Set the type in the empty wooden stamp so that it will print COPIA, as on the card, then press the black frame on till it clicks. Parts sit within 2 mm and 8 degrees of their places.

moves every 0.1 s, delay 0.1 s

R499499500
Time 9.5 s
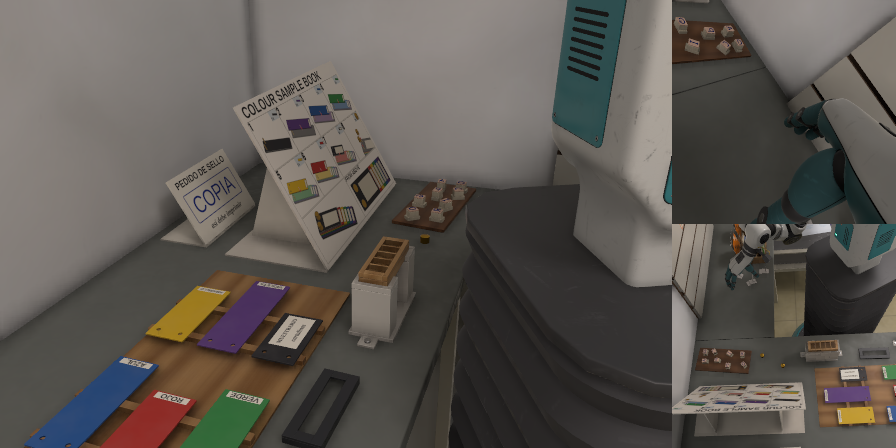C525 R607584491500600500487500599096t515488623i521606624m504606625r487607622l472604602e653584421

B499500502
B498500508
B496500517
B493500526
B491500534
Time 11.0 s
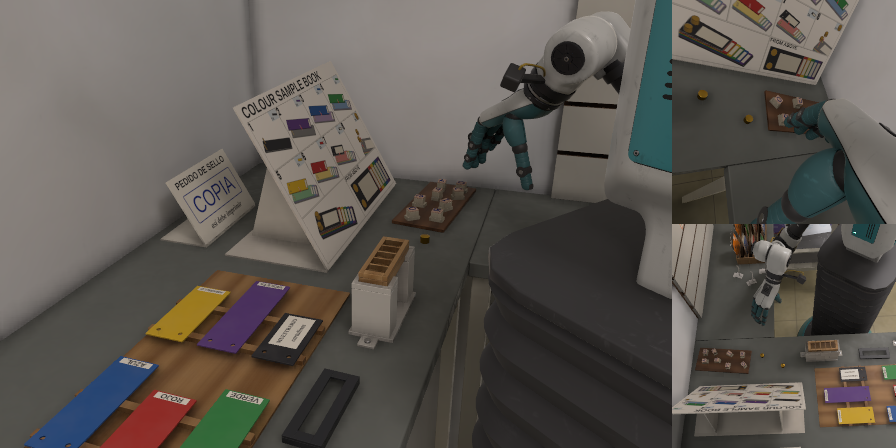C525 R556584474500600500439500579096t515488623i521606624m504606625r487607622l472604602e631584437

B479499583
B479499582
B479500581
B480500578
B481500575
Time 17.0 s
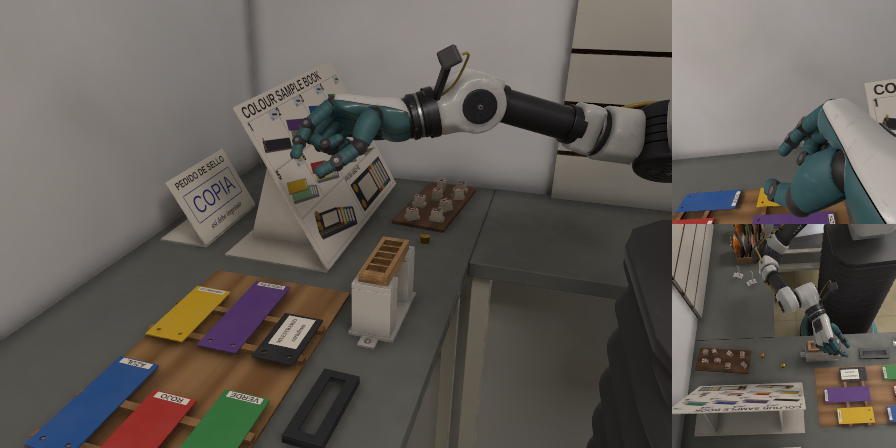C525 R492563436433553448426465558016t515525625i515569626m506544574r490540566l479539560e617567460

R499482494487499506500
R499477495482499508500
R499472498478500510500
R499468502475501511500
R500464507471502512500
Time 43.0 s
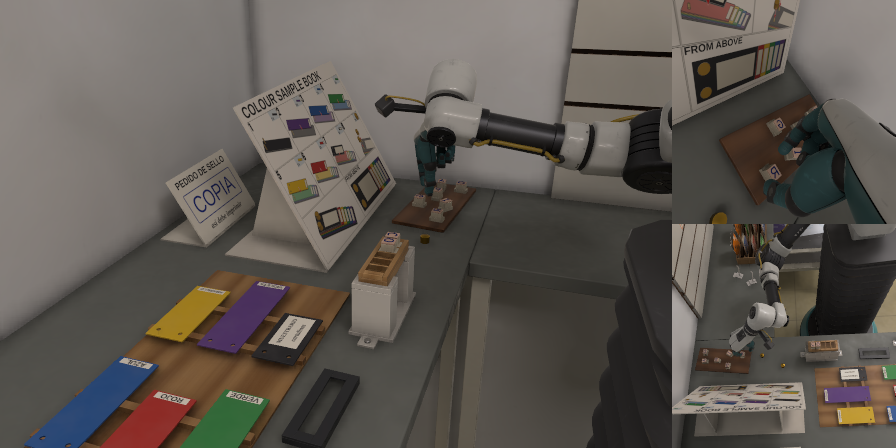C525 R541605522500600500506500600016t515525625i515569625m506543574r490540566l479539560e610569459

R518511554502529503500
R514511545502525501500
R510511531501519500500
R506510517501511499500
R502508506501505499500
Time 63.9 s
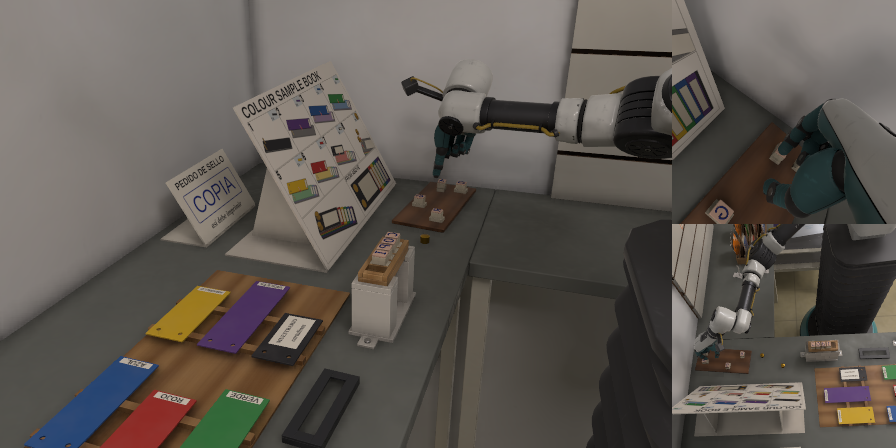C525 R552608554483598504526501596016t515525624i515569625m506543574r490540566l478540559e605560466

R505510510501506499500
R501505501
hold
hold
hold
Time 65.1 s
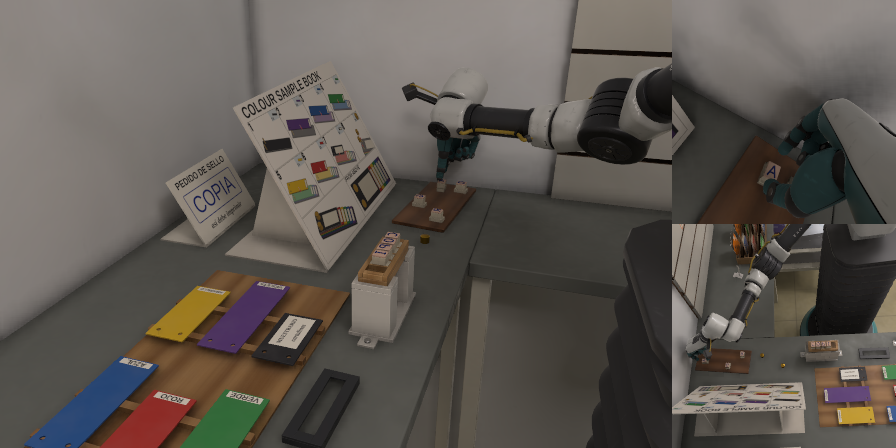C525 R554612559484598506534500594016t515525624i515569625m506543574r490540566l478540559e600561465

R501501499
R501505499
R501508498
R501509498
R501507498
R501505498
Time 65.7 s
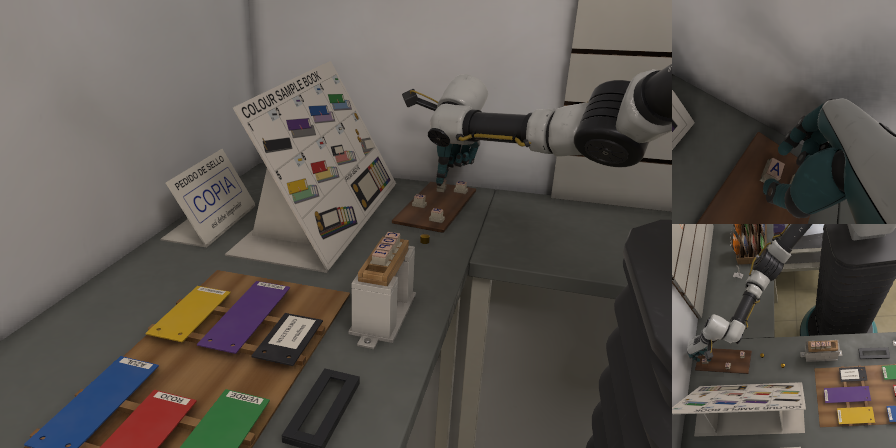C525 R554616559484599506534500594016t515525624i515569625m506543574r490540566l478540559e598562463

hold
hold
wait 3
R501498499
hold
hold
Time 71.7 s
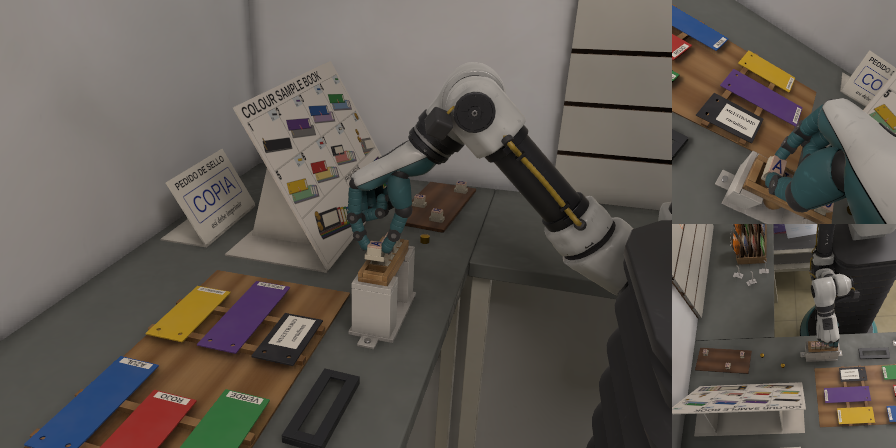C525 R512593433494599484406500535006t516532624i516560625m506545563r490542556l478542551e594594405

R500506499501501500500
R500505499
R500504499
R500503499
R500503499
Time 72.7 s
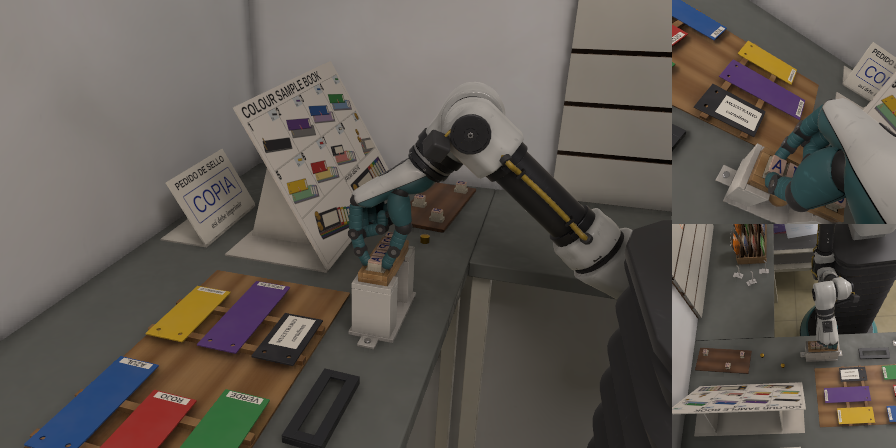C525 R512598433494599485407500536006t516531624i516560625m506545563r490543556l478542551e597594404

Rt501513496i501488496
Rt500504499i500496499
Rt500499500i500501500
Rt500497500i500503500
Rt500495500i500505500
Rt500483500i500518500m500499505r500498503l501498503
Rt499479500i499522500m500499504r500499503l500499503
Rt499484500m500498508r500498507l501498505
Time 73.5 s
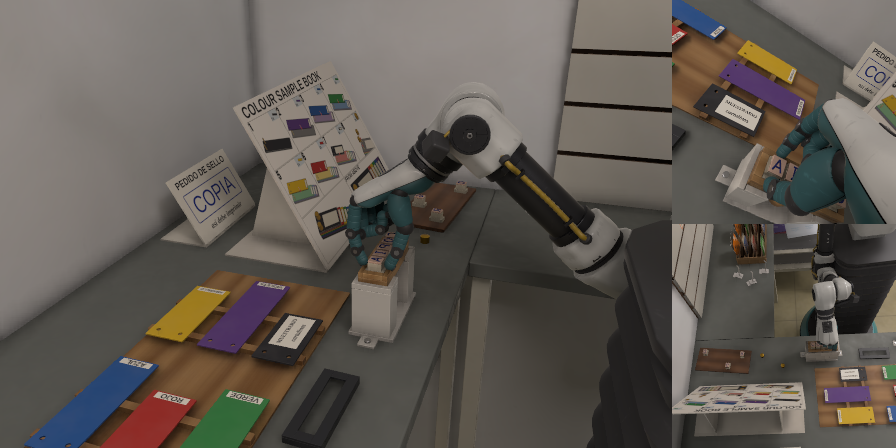C525 R512598433494599485407500536023t516520625i516572626m506544565r490542558l478541553e597594404

Rm500500506r500500504l500499503
Ri500502500m500500506r500500504
Rr500500502l500500502
Rr500500502
Rm500500501r500500502
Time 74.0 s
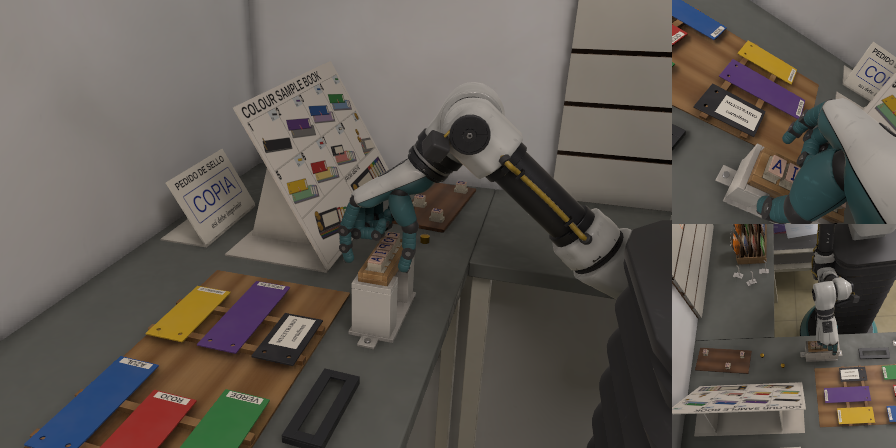C525 R512598433494599485407500536041t515508625i515585625m506543574r490541565l478540558e597594403

Rl501500501
R500497499r500499501
R500491499499500500500r500499501l500500501
R500484499499500501500
R500481499499500501500
R500482499
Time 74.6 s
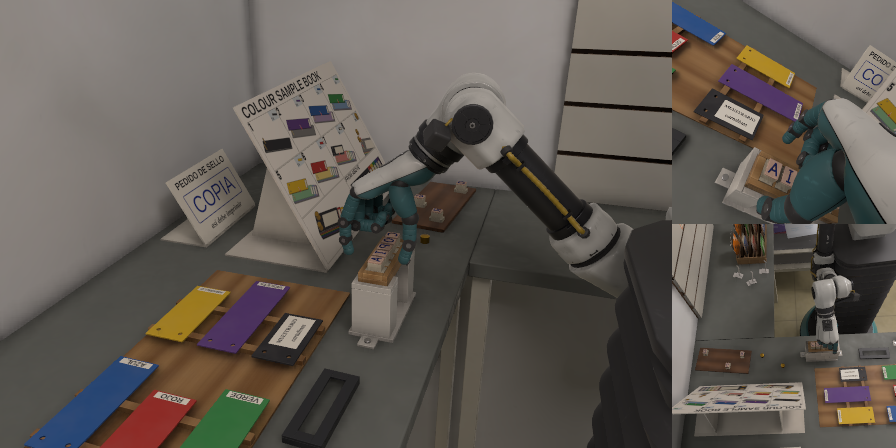C525 R512593433493598484407500536041t515508625i515585625m506543574r490540566l478540559e595594406

R500488499
hold
R500498498
hold
hold
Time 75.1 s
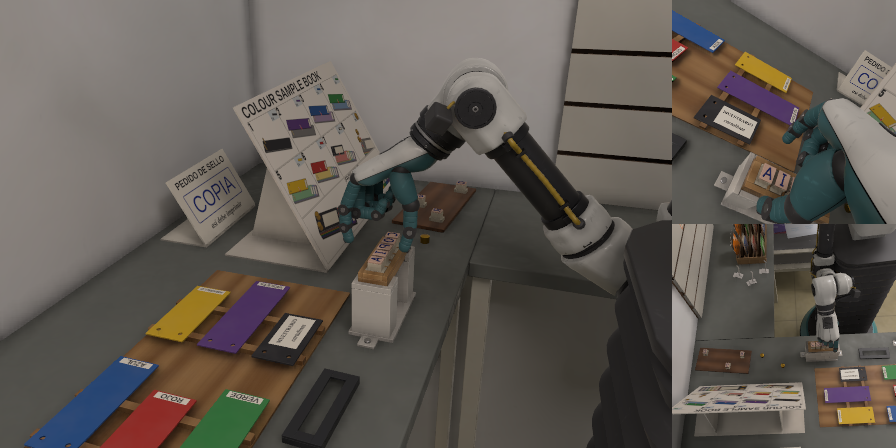C525 R512590433493598484407500536041t515508625i515585625m506543574r490540566l478540559e593593406

B500503500
B500511498
B500522495
B500534492
B501544490
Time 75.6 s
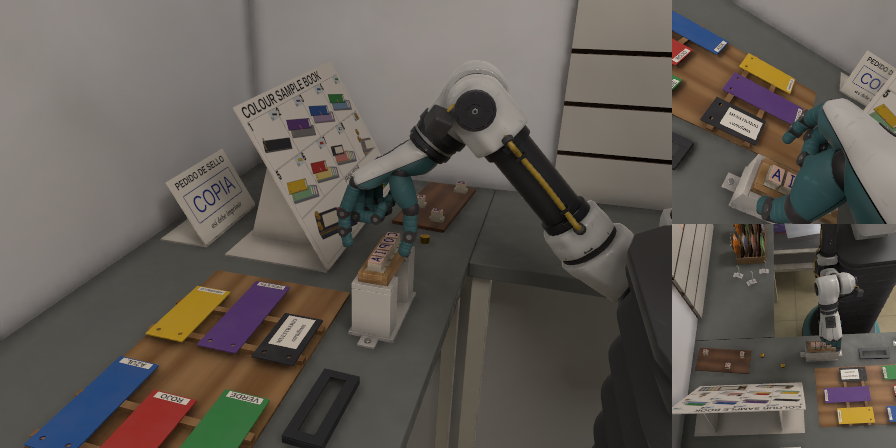C525 R511591427493598484407500537041t515508625i515585625m506543574r490540566l478540559e590593396

B501552488
B501557487
B501560486
B501561486
B501560486
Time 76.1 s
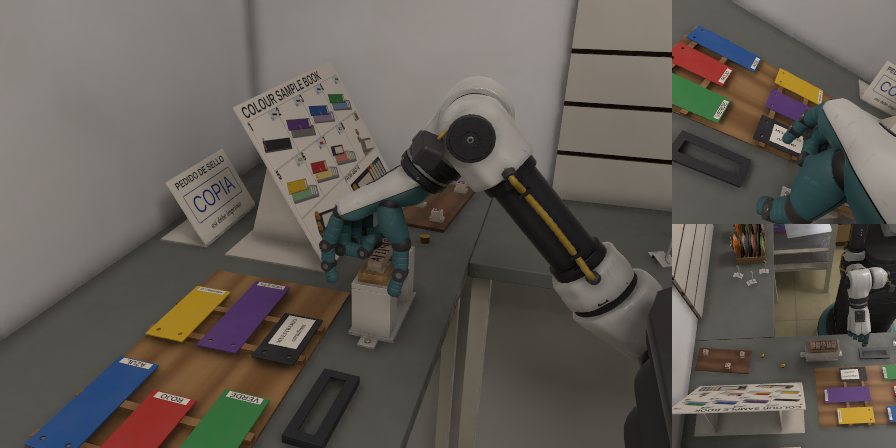C525 R506590401492598484409500542041t515508625i515585625m506543574r490540566l478540559e584593369

R500499500 B501556487
B501549489
B501540491
B500530493
B500519496
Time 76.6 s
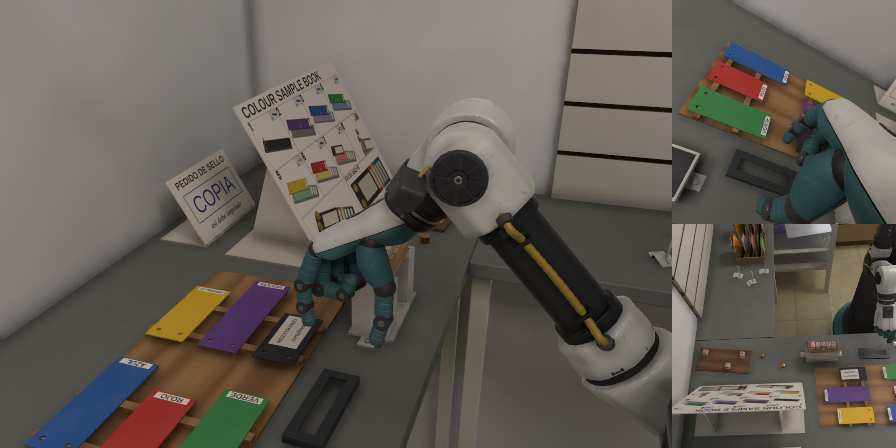C525 R500590380492599485411500545041t515508625i515585625m506543574r490540566l478540559e579593347

hold
hold
R501501503500500500500 B500500500
R499505503502499499500
R495512503504498498500
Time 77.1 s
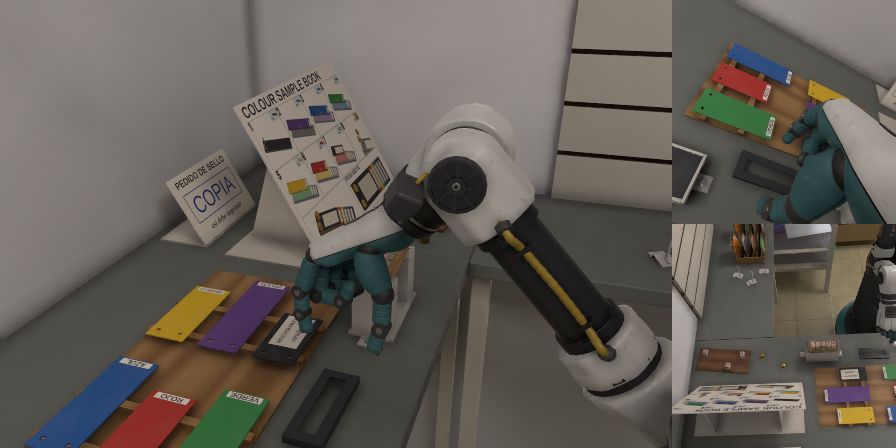C525 R500591381492599485411500545041t515508625i515585625m506543574r490540566l478540559e578594345

R492524509505496497500
R491537518506495497500
R492544523506494497500
R492543522506494498500
R494532514506496498500
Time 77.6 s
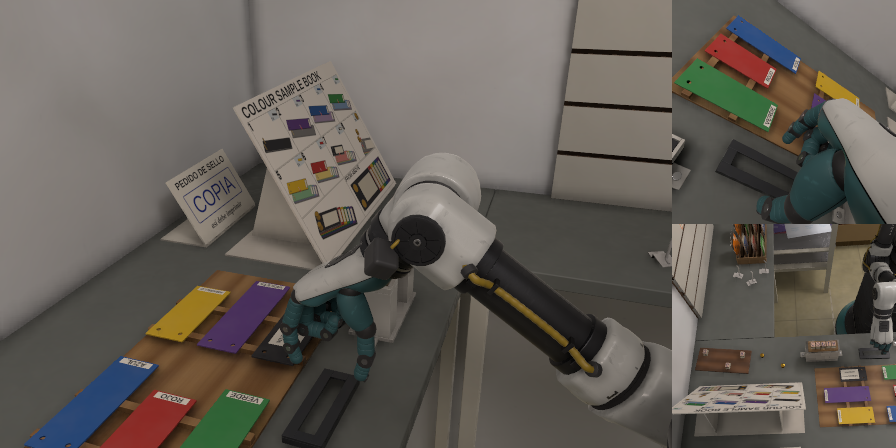C525 R496609389498600494407501537041t515508625i515585626m506543574r490540566l478540559e583594349

R496520505506498498500
R498509499
R500502499502500500500
hold
R500499500
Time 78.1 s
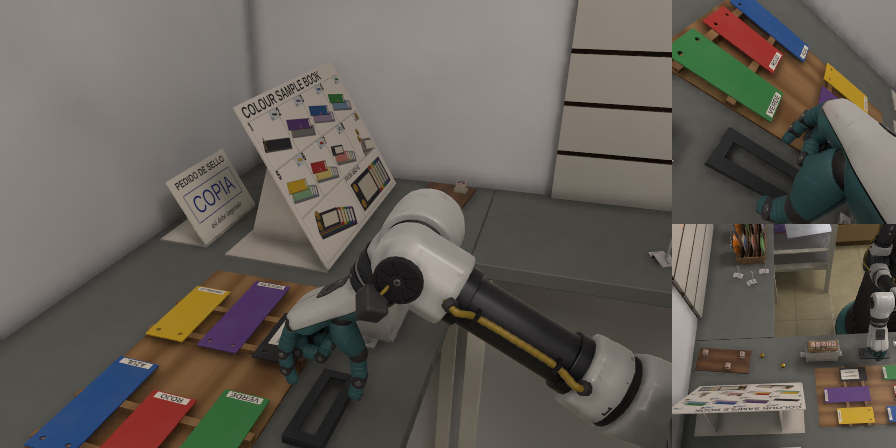C525 R495615391500600499407500536041t515508625i515585626m506543574r490540566l478540559e583594347

hold
R499503499
R499509498
R500514498
R500513498
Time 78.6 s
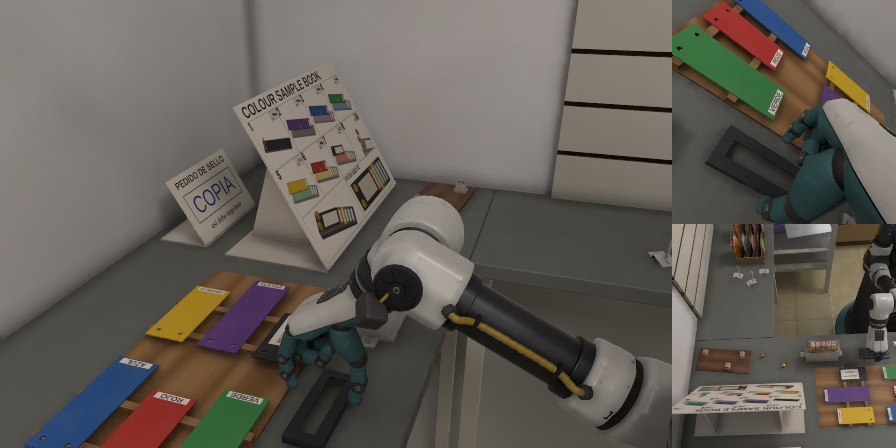C525 R495619391500600499407500536041t515508625i515585626m506543574r490540566l478540559e583594346

R500509499
R500507499
R500504499
R500501499
hold
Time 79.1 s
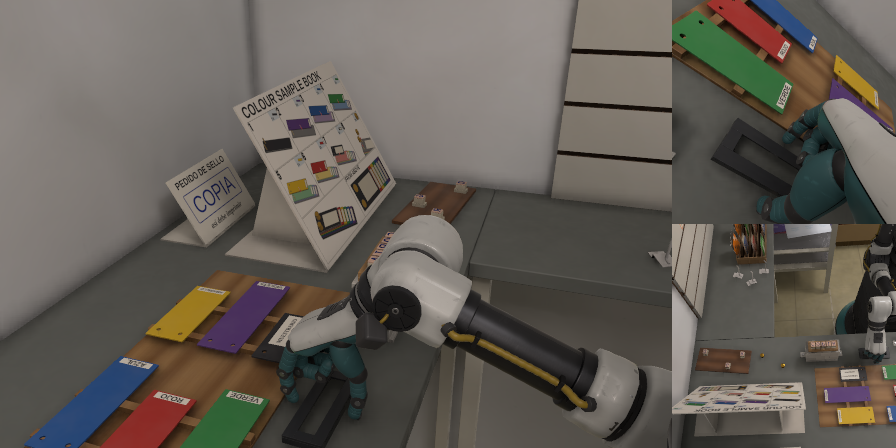C525 R495622391500600499407500536041t515508625i515585625m506543574r490540566l478540559e584594345

Ri500499500
Rt500506500i500493500m500500499r500500499l501500499
Rt501512499i501488499m500500497r500500497l501500498
Rt501515499i501485499
R500499499t501515498i501485498m500500497r500500497l501500497
R500494499t500513498i501487498m500500497r500500497
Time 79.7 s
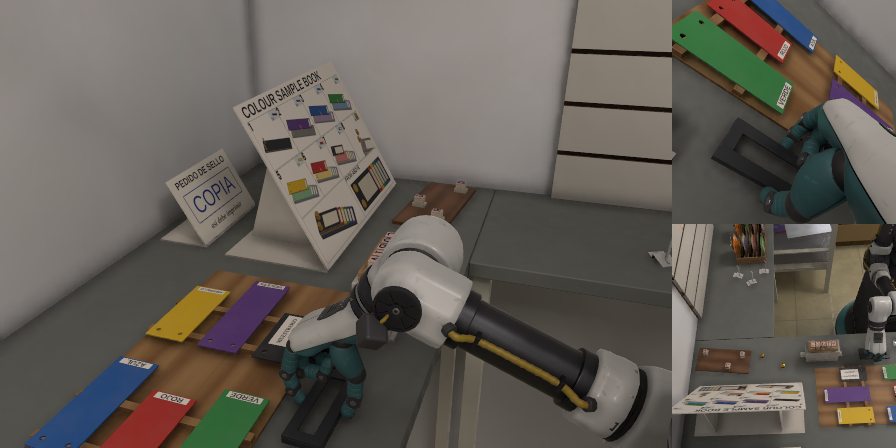C525 R495622391500600499407500536027t516518624i515575625m506543571r490540563l479540557e584594345

R500486500t500513498i501486498m500500497l501500498
R501471502m500500497r500500497l500500498
R503460506t501513498m500500497l500500498
R508455519m500500497r500501497l500500498
R513456532500499500500
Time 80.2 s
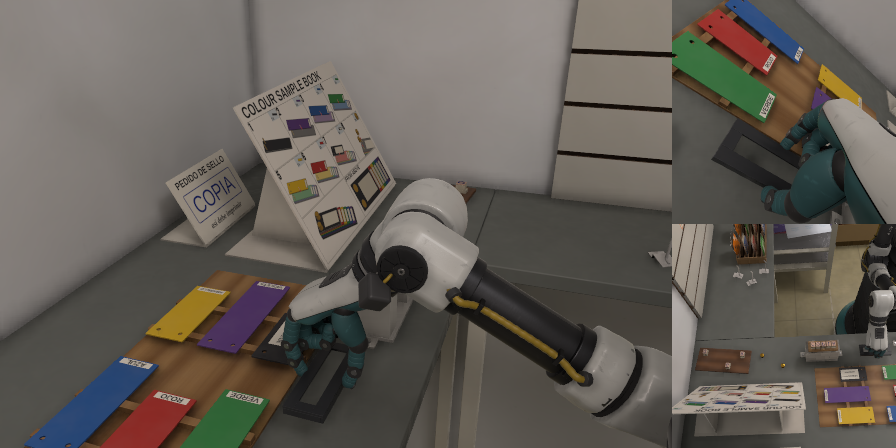C525 R497608394500600500407500536026t515518624i515574625m506543566r490540559l479540553e583593353

R517458541m500500497r500501498l500501498
R519462544
R520471547
R521480550m500501499r500501499l500501499
R523488553500499500500
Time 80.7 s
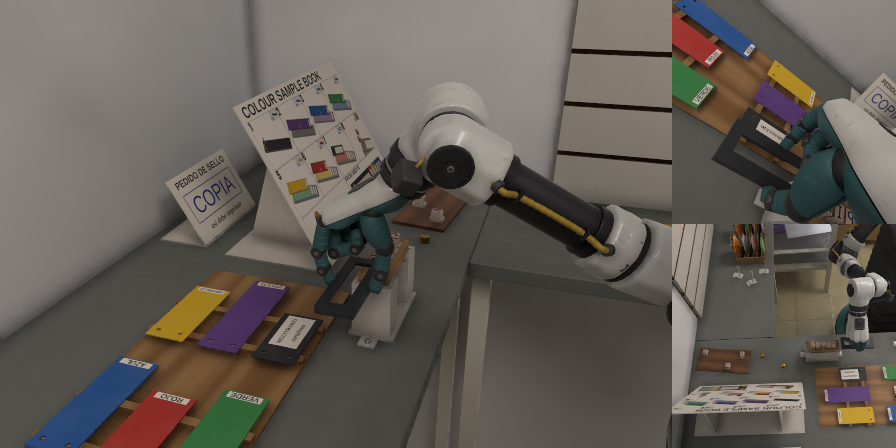C525 R506593418500600500406500535026t515518624i515574625m506544563r490541557l478541551e600574389

R523493553
R521497549m500501500r499501499
R517499541
R511502528
R506504515
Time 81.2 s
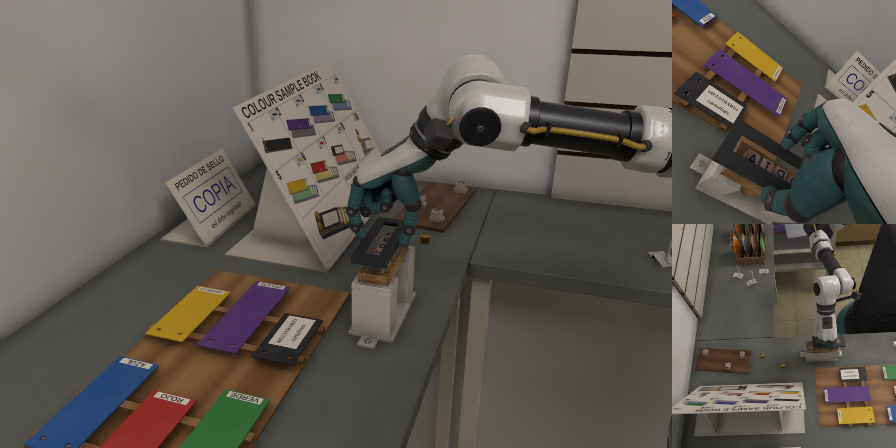C525 R515592440500600499406500534027t515518624i515574625m506545563r490542556l478542551e614550405

R502504504
hold
hold
hold
R499502500500500501500
R499505500499500501500
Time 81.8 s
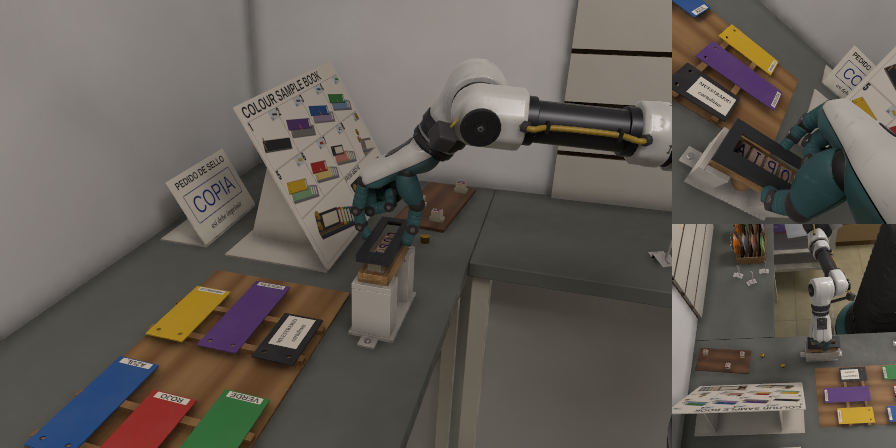C525 R516593442500600499406500534027t515518624i515574625m506545563r490542556l478542551e614550405

R499506500499500501500
R499505499
R500504499
R500503499
R500503499
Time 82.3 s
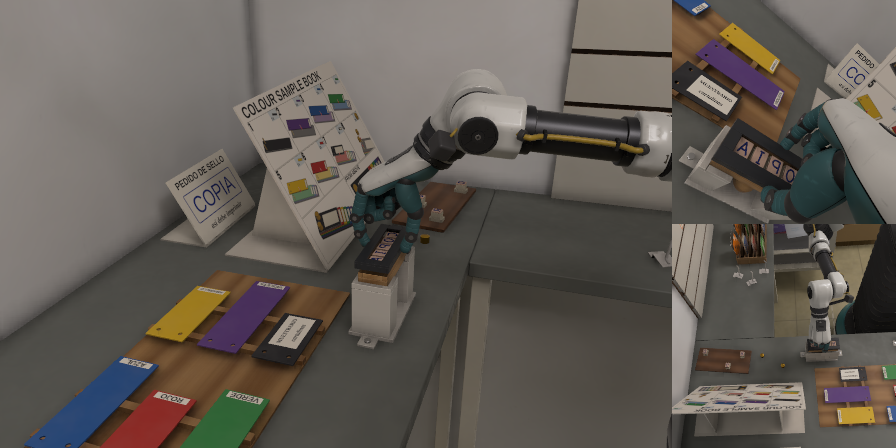C525 R516597442498600498406499534027t515518624i515574625m506545563r490542556l478542551e614553404

R499503499
R499504499
R500504499500500500500
R500504499
R500503499
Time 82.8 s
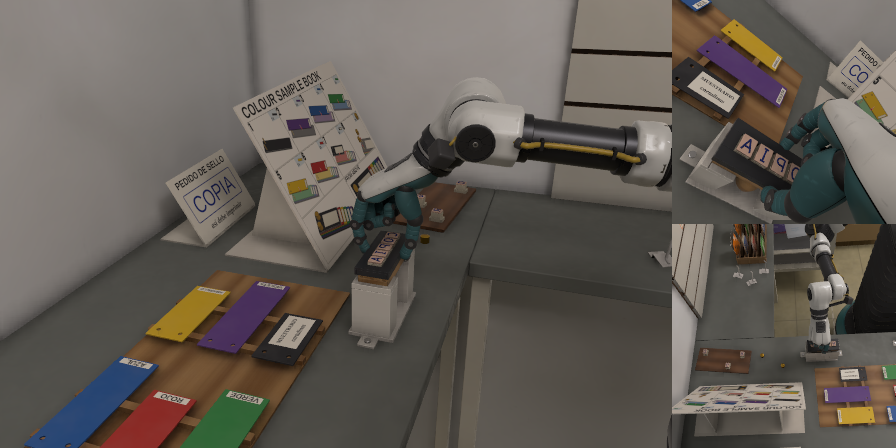C525 R516599442498600498406499534027t515518624i515574625m506545563r490542556l478542551e613555403

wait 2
Rt502524495i503476494m500500501r500500501l500500501
R500501499t504538488i505464487
R500504499t504541485i506461484r500501500
R500506499t504543484i506460483m500500499l501500500
R500509499
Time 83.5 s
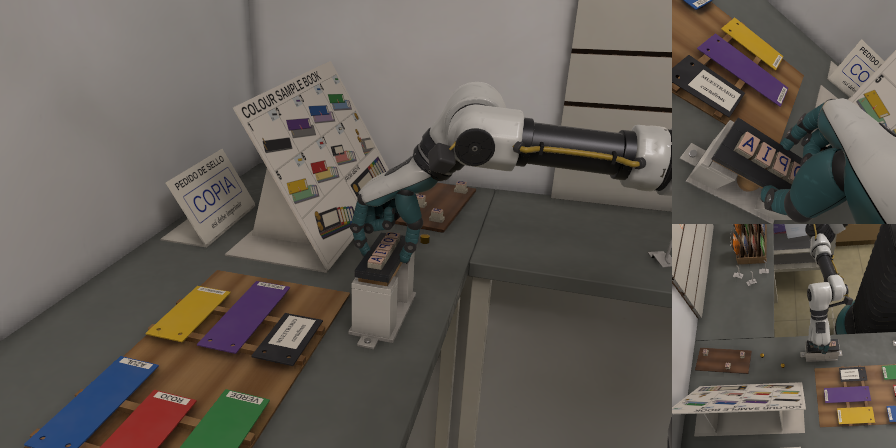C525 R516600442498600499406499534026t515519624i514573625m506545564r490543557l478542552e612556402

R500512499
R500513499r500500499l500500499
R500514499
hold
R500513500
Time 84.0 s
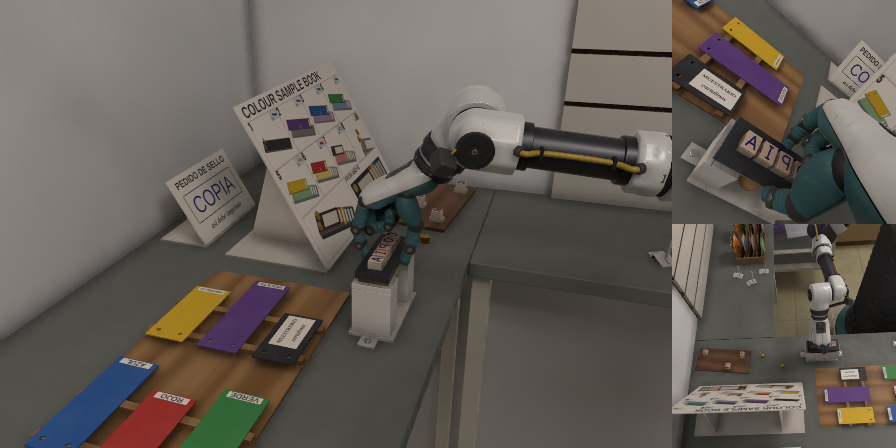C525 R516601442498600499406498534025t515519624i515573625m506545563r490543556l478542551e612558401

hold
hold
R500505499
R500499499
R500496499
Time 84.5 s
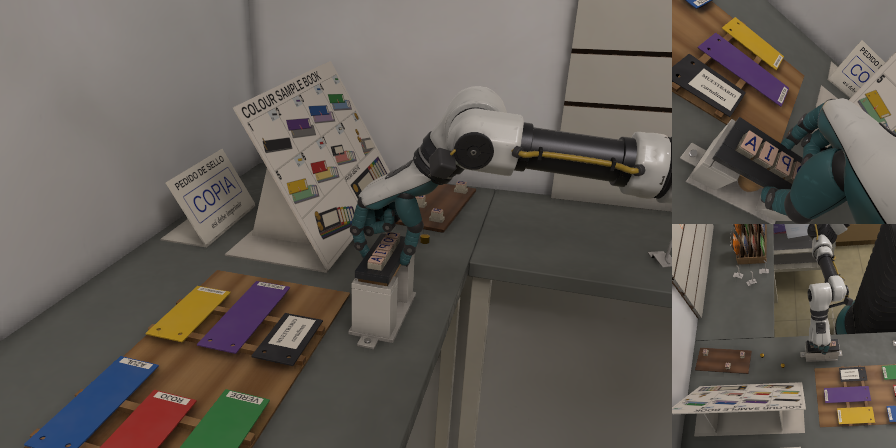C525 R515601442498600499406498534026t515518624i515573624m506545563r490543556l478542551e612557402

R500494499
hold
R500495498
hold
hold
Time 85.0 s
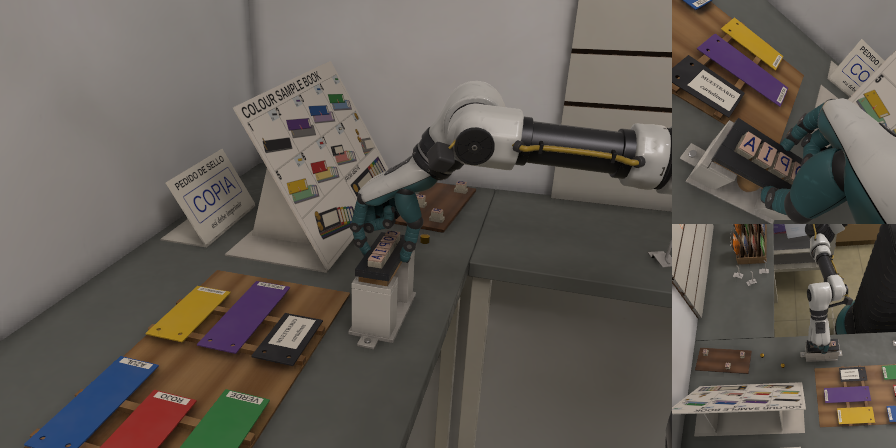C525 R516599442498600498406499534026t515518624i515573625m506545563r490543556l478542551e613555403

hold
hold
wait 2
R500497499
hold
R500498499
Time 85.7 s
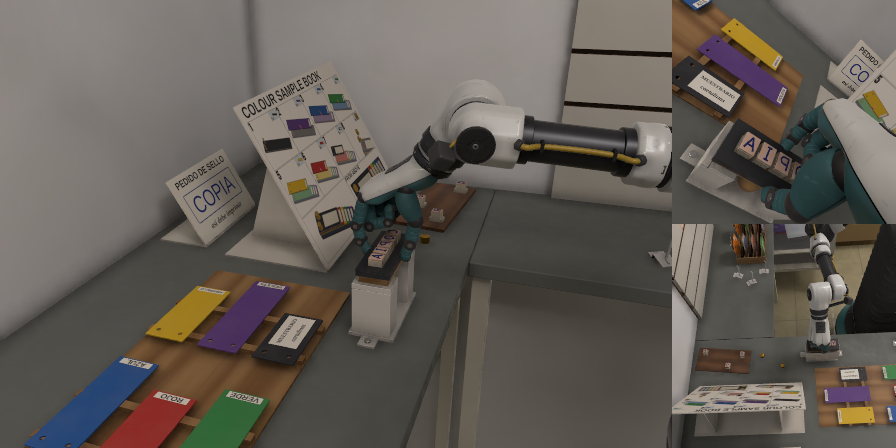C525 R516599442498600498406499534026t515518624i515573625m506545563r490543556l478542551e613555403

hold
hold
hold
R500501499
R500504499
R500503499
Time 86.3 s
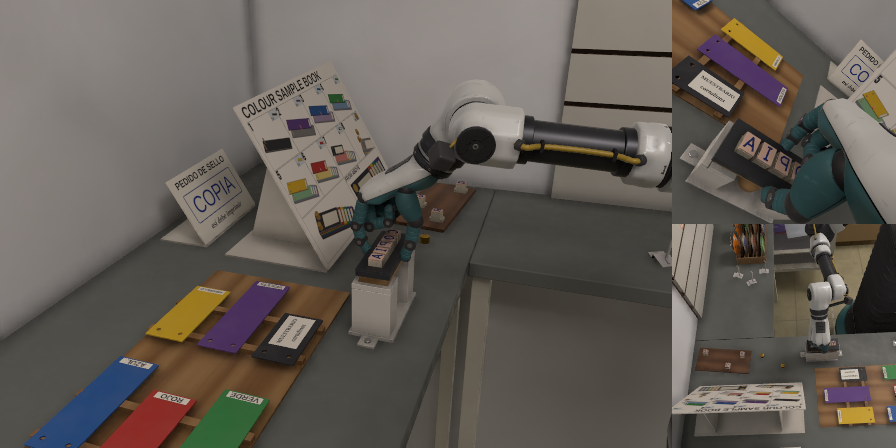C525 R516600442498600498406499534026t515518624i515573625m506545563r490543556l478542551e613556402

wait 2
Rt503534490i504469490
Rt501512498i501489498
Rt500499500i501501500
Rt500497500i501503500
Rt500495500i500505500
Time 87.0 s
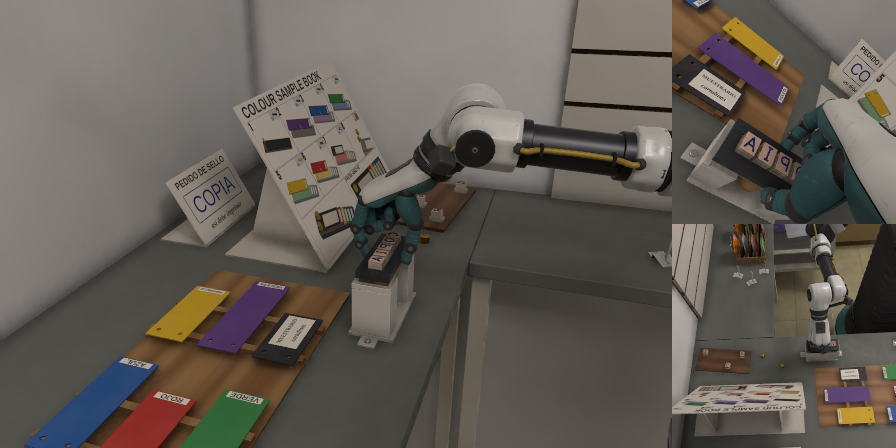C525 R516600442498600498406499534029t515516624i515574625m506545563r490543556l478542551e613556402

Rt500489499i500513500m500499505r500498504l501498504
Rt500492500m500499506r500499504l500499503
Rt500496500i500505501m500500506r500498507l501498506
R499497498t500501500m500500506
R499491498501500499500m500500505r500500504l500500503
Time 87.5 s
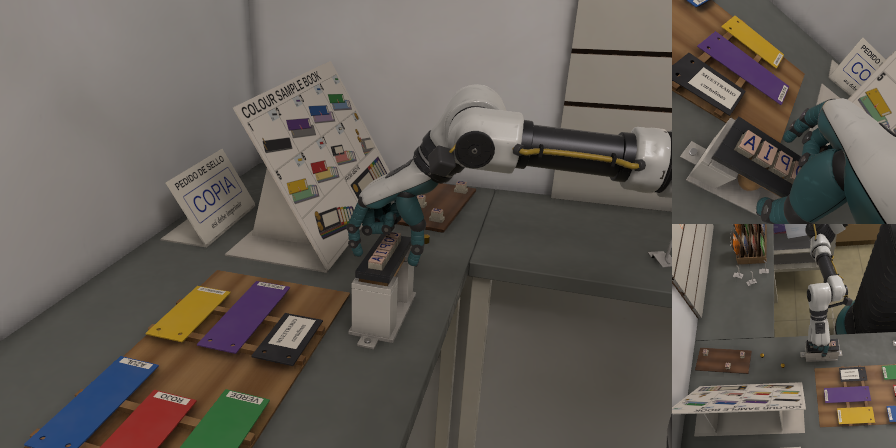C525 R516601442498600498406499534043t515507624i515586625m506544569r490541562l478540556e613556402

R500482498501500498500m500499504r500500502l500500502
R502469494500500496500r500500502l500500502
R504461487499500493500
R509463475496500488500r500500502
R513471464493500482500
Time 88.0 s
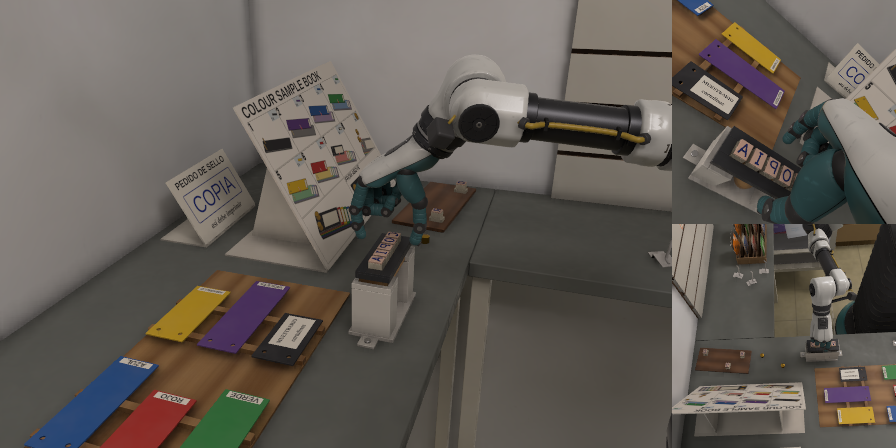C525 R517589439506600498406506534041t515508624i515585626m506543574r490541565l478539559e613547407

R515477458492500479500
R514480459492500479500
R512485468494500483500
R508490478496499489500
R504495489497499494500
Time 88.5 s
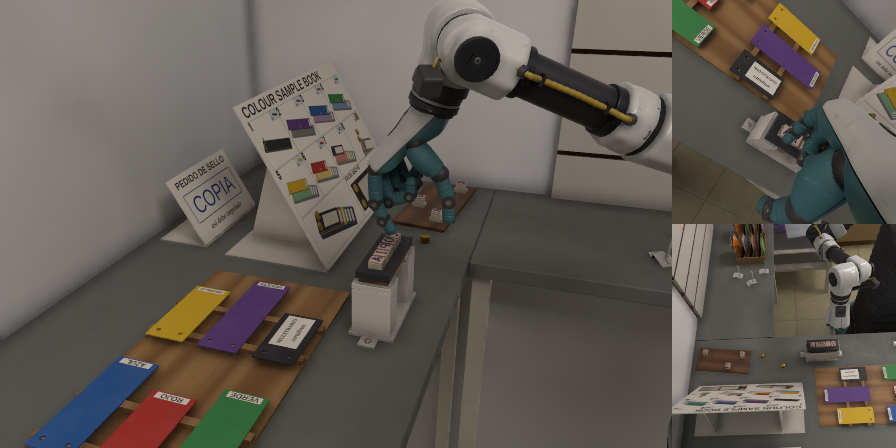C525 R525579421535593487413537532040t515509624i515585626m506543574r490541566l478539559e602556405

hold
hold
hold
hold
hold
hold
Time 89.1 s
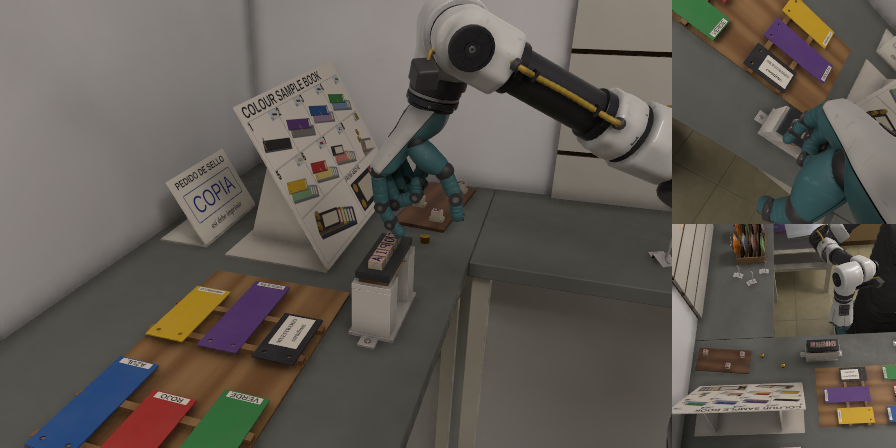C525 R526578420538591486414541531040t515509624i515585626m506543574r490541566l478539559e600557404

R499499498
hold
hold
hold
hold
hold
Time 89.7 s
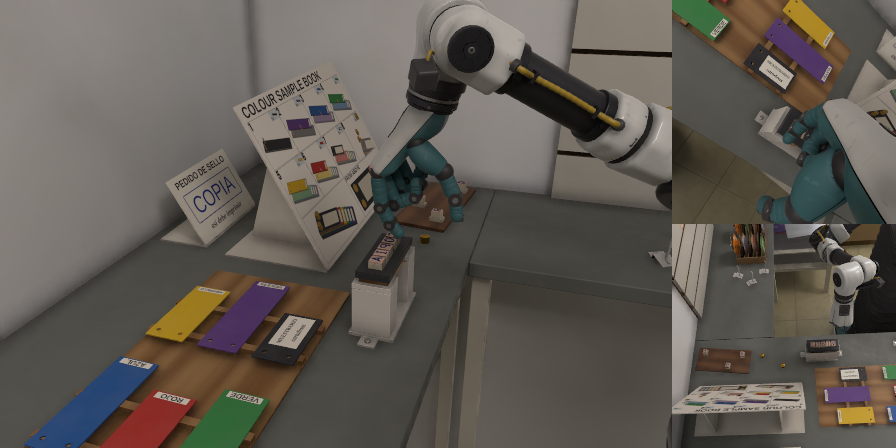C525 R526578420538591486414541531040t515509624i515585626m506543574r490541566l478539559e599557404

hold
hold
hold
hold
hold
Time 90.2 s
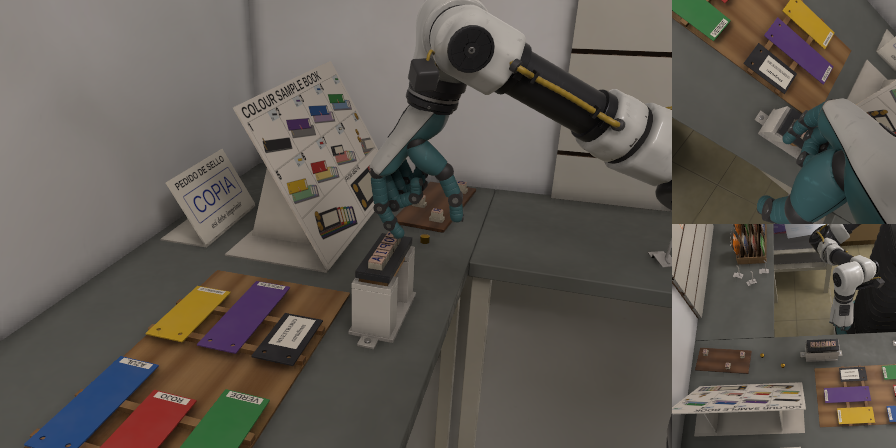C525 R526578420538591486414541531040t515509624i515585626m506543574r490541566l478539559e599557404

done
